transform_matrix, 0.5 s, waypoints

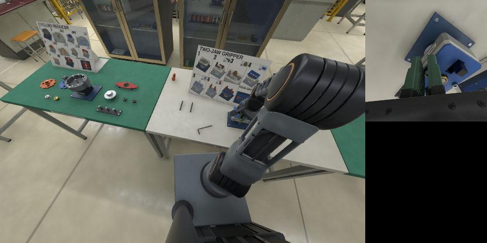R 349 -186 98, 1 -1 -100, 88 48 0, 9. Base. Camera 8 163 661, 51 -3 -86, -5 -100 0
matrix: -0.476 0.880 0.006 0.349 0.880 0.476 -0.008 -0.186 -0.010 0.001 -1.000 0.098; gripper: 0.009
base: 0.000 0.000 0.000

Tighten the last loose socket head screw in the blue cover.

matrix: 0.460 0.888 0.006 0.361 0.888 -0.460 -0.006 -0.187 -0.003 0.009 -1.000 0.098; gripper: 0.024
